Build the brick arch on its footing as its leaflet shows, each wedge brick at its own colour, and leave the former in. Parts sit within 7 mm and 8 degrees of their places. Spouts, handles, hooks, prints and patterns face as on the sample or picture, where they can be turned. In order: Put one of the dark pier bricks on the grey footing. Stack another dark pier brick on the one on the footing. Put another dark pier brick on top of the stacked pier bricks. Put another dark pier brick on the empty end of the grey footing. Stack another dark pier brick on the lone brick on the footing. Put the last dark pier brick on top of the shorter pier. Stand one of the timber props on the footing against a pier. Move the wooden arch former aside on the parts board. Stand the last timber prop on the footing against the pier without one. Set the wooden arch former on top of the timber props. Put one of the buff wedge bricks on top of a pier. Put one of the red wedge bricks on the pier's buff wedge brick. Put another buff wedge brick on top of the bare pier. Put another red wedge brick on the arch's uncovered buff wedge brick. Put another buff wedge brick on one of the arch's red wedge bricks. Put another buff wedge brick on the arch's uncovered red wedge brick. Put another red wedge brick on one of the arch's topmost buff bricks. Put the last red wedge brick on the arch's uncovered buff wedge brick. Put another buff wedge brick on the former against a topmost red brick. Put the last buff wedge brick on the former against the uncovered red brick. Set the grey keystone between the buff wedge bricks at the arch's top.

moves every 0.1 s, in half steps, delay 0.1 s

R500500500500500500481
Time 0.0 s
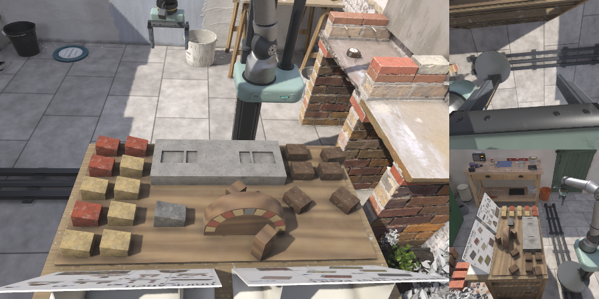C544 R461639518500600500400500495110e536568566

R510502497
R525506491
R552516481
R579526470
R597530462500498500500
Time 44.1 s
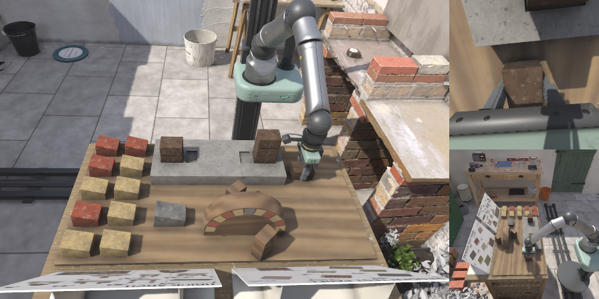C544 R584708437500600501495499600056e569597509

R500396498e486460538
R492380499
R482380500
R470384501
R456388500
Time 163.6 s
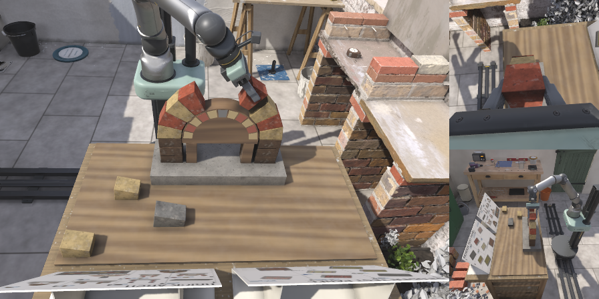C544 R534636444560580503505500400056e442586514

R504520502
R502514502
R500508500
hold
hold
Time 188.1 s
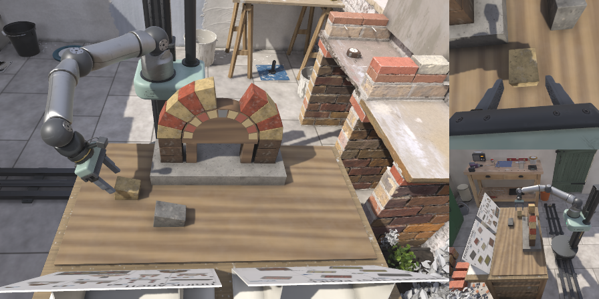C544 R430702408550587502505500400072e383650495

R522540502
R516526500
R510514501
R504508502500500500460
R500504500500500500460
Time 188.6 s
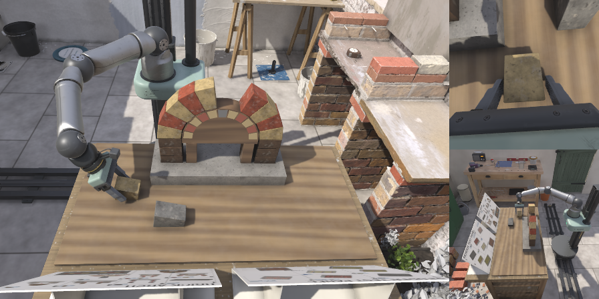C544 R435710408550587502505500400072e383652494

R500502500500500500460
R500502500500500500490
R500502500500500500490
R500502500500500500490
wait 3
R500484500
R500460502500502500500
R505422512504506500500
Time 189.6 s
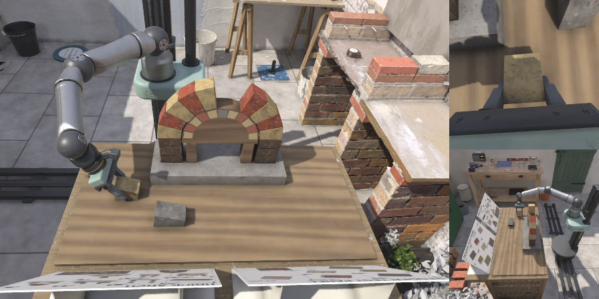C544 R435708408549587503505500400056e383650495

R506396523508514499500e488446517
R511386531516530498500
R512386539526544497500
R514388543534554499500
R512392543538562498500e495426535
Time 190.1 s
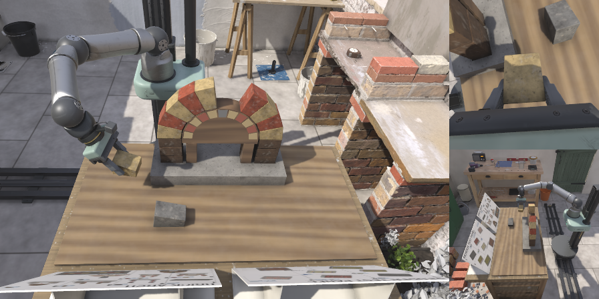C544 R438680416550586502478516404056e380631502

R512394541538564498500e500428536
R512394541538562498500e508426535
R514394541540562498500e514424537
R514394541540564498500e518426538
R514394543540564500500e522428540
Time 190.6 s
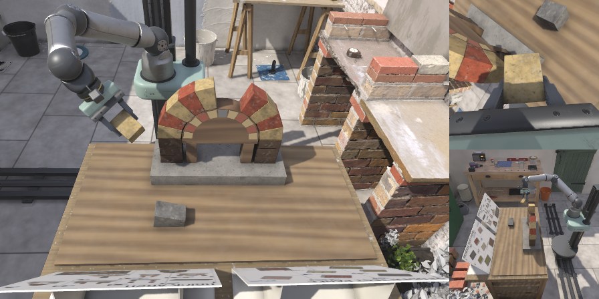C544 R441651428553585503430545446056e383610513

R514396543540562500500
R516396543540562498500
R516396543540562498500
R519396544540562500500
R522398544540562500500e540448538
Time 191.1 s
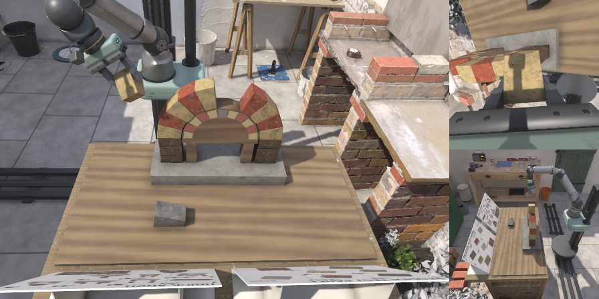C544 R446622440555584503417554514056e393591525

R527400546540562500500
R531402547542562498500
R539406548542562498500
R545410550542560500500
R556418553542560500500
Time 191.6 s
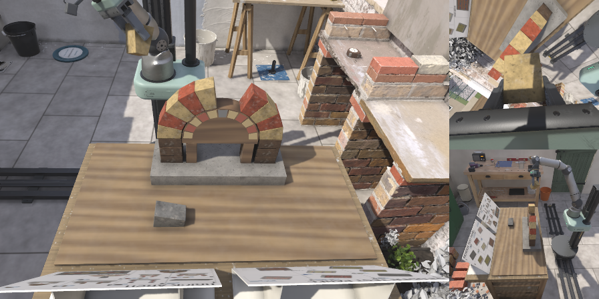C544 R455595453556583503445535576056e406578535

R568430554540560500500e550470537
R584452554538554500500e548472539
R598474551532544499500e550474539
R610494537522530500500e547482525
R616506519512516499500e538494500
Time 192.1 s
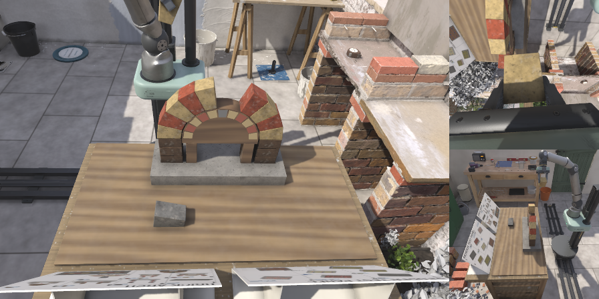C544 R478581467558582503490503599056e421571544

R611518485e528510457
R600526454e524528421
R583538425e530542400
R568552413e534550400
R557572422e528546421
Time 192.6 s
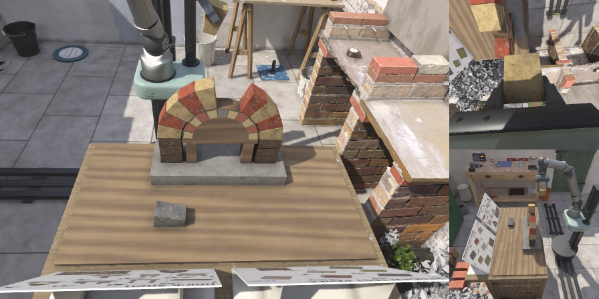C544 R505589458558581504494499600056e429579524

R550592437e517536444
R542604456e502526464
R533610469e493520475
R524604481e490514483
R517588490e491512487
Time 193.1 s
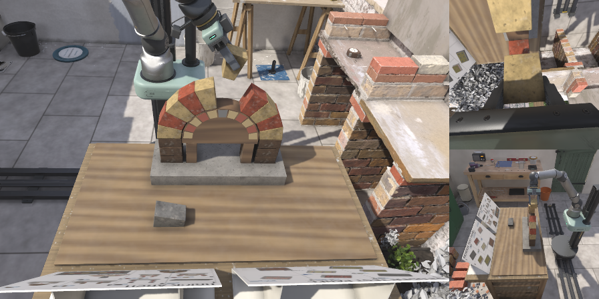C544 R518616445558581504494500600056e431586514

R510560497e491508493
R504534498e496504496
R500514500e498502498
Re498502498
hold
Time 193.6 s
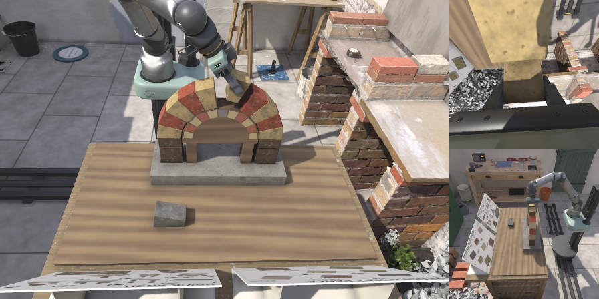C544 R520628444558581503494500600056e430587513

hold
R506512499500502500500
R512526499
R512528499
R508520499
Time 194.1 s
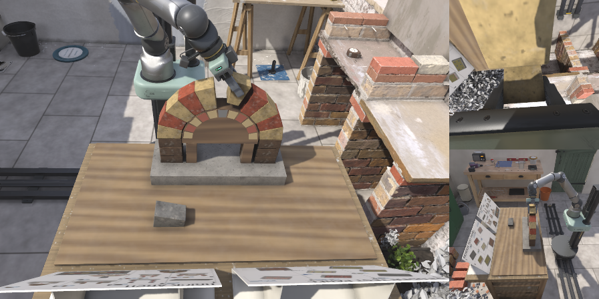C544 R522632444558581503495500600056e430588512

R506512499
R504506502
R500502502
hold
hold
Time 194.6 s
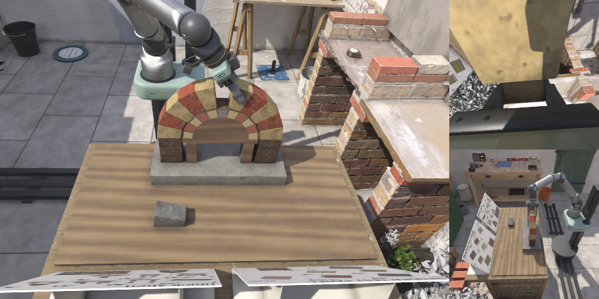C544 R523635444558581503495500600056e430588511

R500498500500500500516
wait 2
R500502500
R498500500
R494486499
R486464499
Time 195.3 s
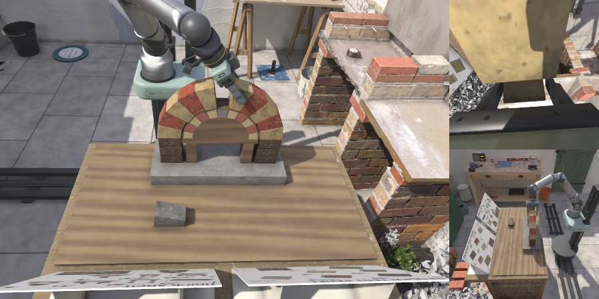C544 R523634444558581503495500600072e430588512

R474436501
R462410498e493490513
R451400497500500498500
R441410494498502498500
R425462493498502498500
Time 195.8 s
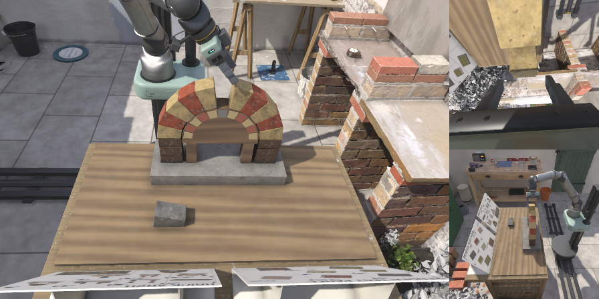C544 R513613443559581502496501600072e429584516

R410518485498502498504
R404538463498502496500e442510502
R406534445498502496500
R407524431
R410514425498502498500
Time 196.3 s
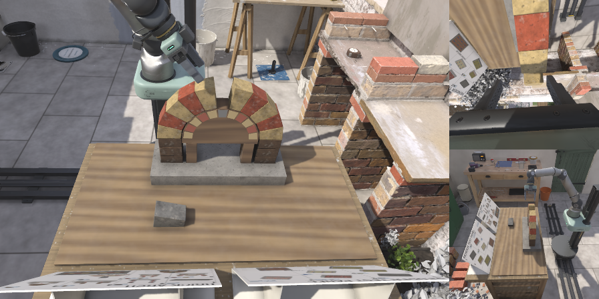C544 R488616433561579499498503600076e416588515

R418520420498502496500
R422532419498502496500
R432554424498502498500
R443572431498502498500
R452588440496504498500e476556462
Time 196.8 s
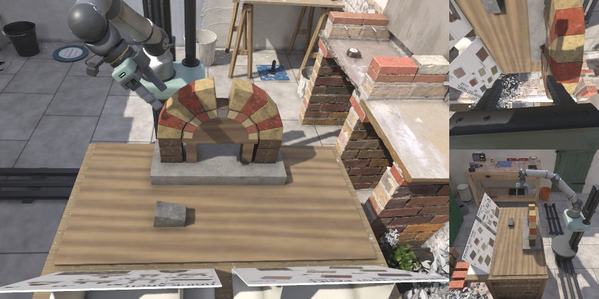C544 R466626412563577496499505600076e414604500

R460598446496504496500
R469600453
R476606456498502498500
R480610462496502498500
R482610464496504496500
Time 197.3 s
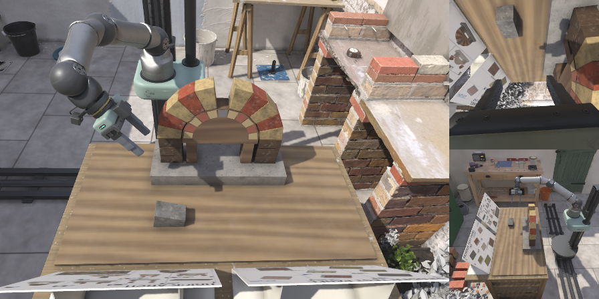C544 R457654398565575493502508600076e408620492

R486610463
R490610463498502498500
R501610466
R505600471
R512572479
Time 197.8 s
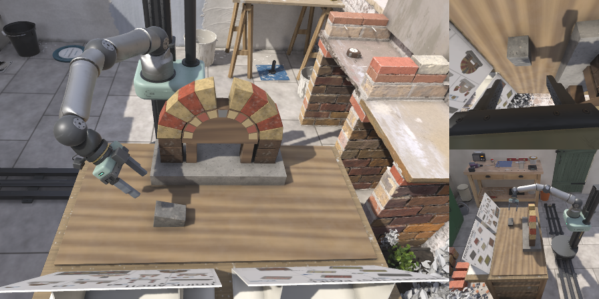C544 R455685389567574490504510599076e411639484

R515544488e509534493
R510518497
hold
R500500500
hold
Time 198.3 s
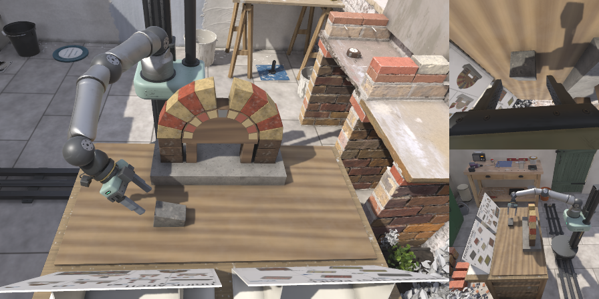C544 R457694386567574490504510599076e412643482

R504504498500500498500
R522524496
R542546494500502498500
R550554493
R548552493
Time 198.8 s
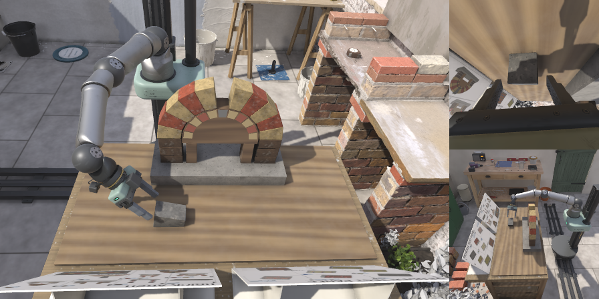C544 R464702385568573489505510599076e416648481

R537540492
R526528495
R512514497
R508506499500500500460
R504504500500500500460
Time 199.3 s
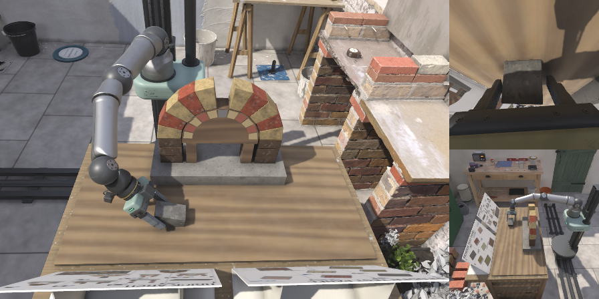C544 R471709384568573489505510599071e421653479

R502504500500500500460
R502504498498500500460
R502504498498500500490
R502504498498500500490
R502504498498500500490
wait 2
R502486498
R502464500
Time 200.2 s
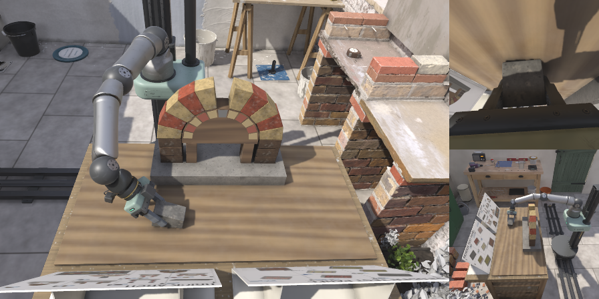C544 R471709384568573490504510599056e421652479

R500424502494496501500
R497392508490488501500
R500382520478472504500
R505386532466460505500
R506392540458450506500e465432528
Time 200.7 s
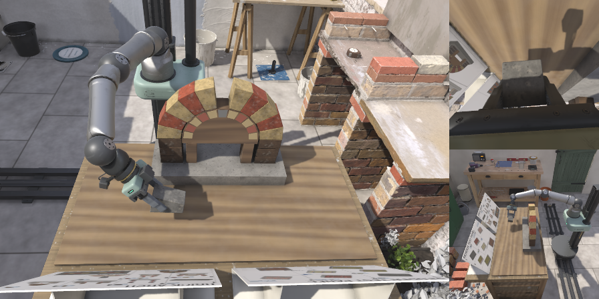C544 R471685387567574490489523597056e417635483

R506396542454444507500
R506398540454444505500
R506398542454444505500
R506400542454442507500
R508400543454442507500
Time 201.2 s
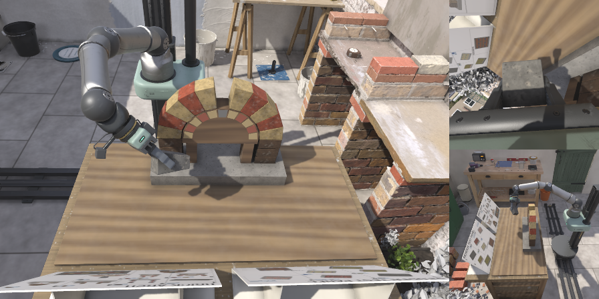C544 R473657399566575493443556559056e412619491

R508400543454442505500
R507400546454442503500
R511402547454442503500e494468523
R515404551454442503500
R515406553454442503500
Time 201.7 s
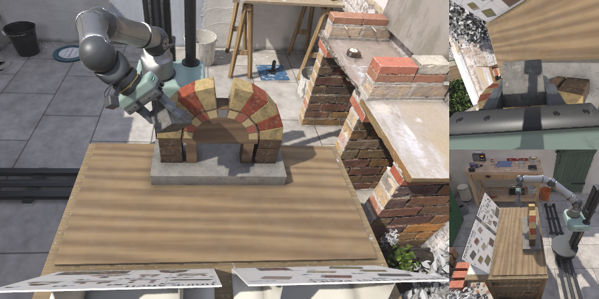C544 R476630411565576496424565491056e411608497

R520408556454442503500
R524414562454442503500
R529422567456442500500
R536436577456442500500e487474527
R546452582456440500500
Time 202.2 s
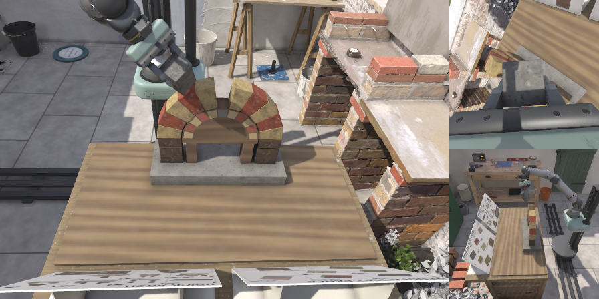C544 R483607429565576499447544428056e410599505

R555472585456440500500
R564486580456442500500
R576486557460448498500
R583484526468458497500
R571500489480472498500
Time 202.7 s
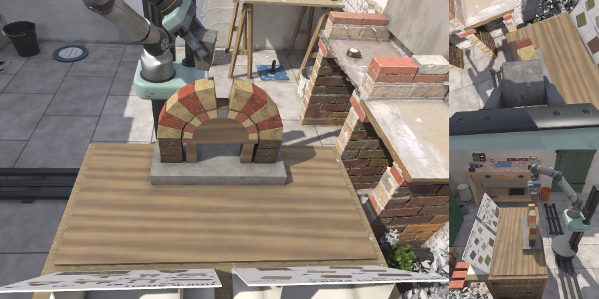C544 R501601448564577502495507400056e412595508

R547518467490486499500
R521528470e521524472
R507522491e497516486
R500510500500500500500e494504499
R498500500
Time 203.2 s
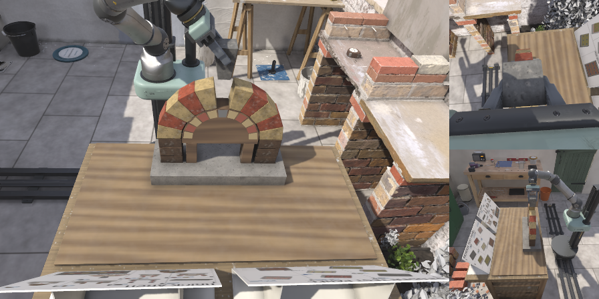C544 R510606443564577503505500400056e418600502

hold
hold
R502510502
R504524502
R502536502
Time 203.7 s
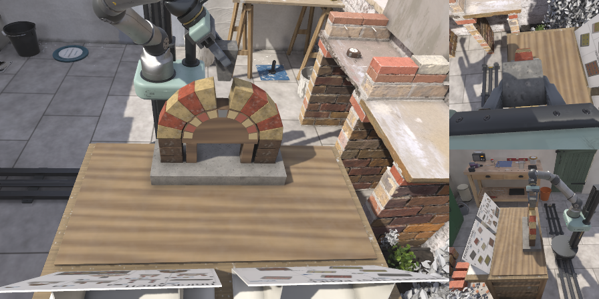C544 R511608443564577503505500400056e417600502

R500544502
R498546500
R498544500500498500500
R498538500
R500534500
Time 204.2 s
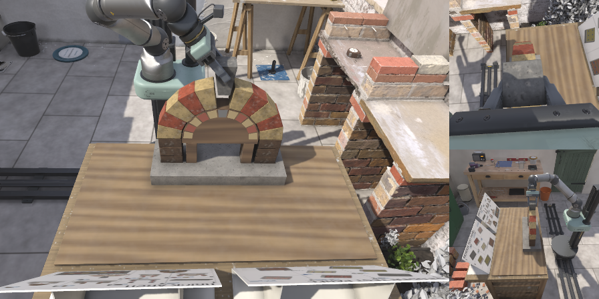C544 R511621443563577504506500400056e411603501

R500528500e487514493
R498522500
R498516500
R498512500
R500508502
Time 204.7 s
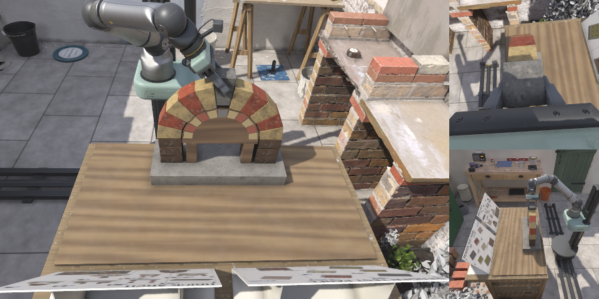C544 R511628443563577504506500400056e409606500

R500506502
R500502500
R498500500
hold
hold
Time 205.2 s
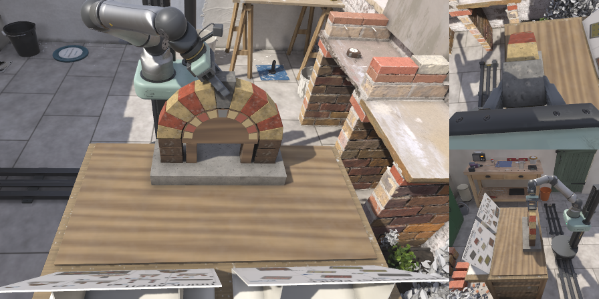C544 R511630443563577503506500400056e408606500

hold
R500500500500500500516
hold
hold
hold
R498498500
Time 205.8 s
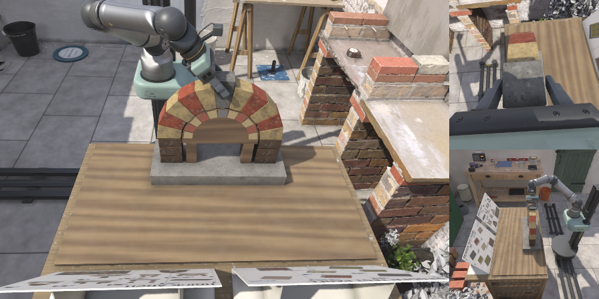C544 R511630443563577503506500400072e408606500

R494486499
R486468499
R474442499
R462418500
R456406504e508476517
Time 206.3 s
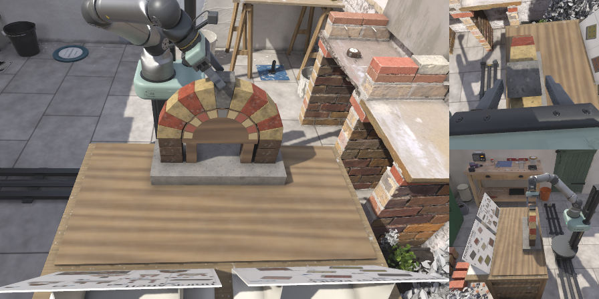C544 R505617443563577503506500400072e409602503

R458410518500500500538e502476522
R473448555e472472539
R491488591e443472552
R504520604e435480557
R512540603e441486552
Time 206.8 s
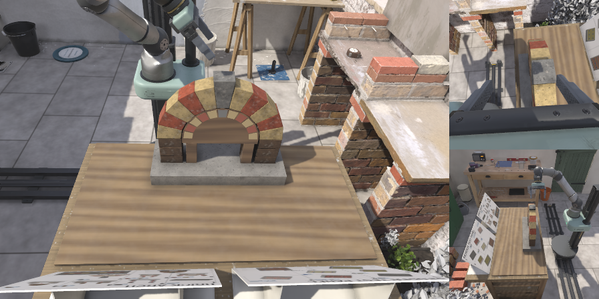C544 R500607460563577503505499400110e399595514

R515542605e449488551
R511536607e455488551
R507526606e461490550
R504518598e466492546
R501510574
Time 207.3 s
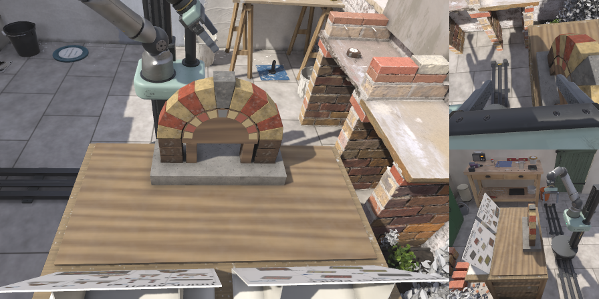C544 R502615489563577503505499400110e387592529

R499506546
R500502520
R501500506
hold
hold
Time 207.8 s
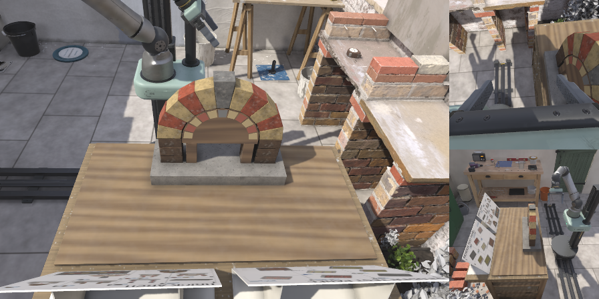C544 R502616495563577503505500400110e385592531

hold
hold
hold
hold
hold
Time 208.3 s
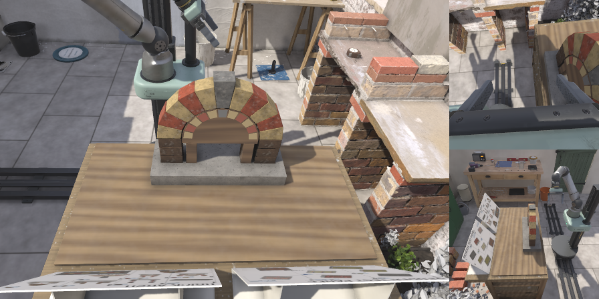C544 R502616495563577503506500400110e385592531

hold
hold
hold
hold
hold
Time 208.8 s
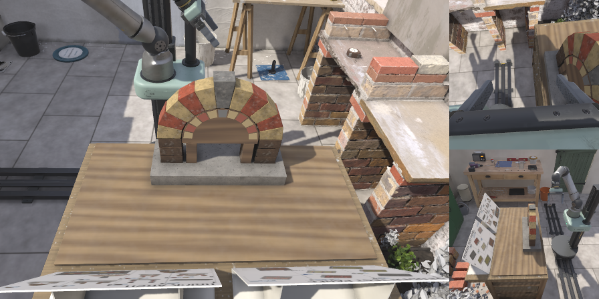C544 R502616495563577503506500400110e385592531

done
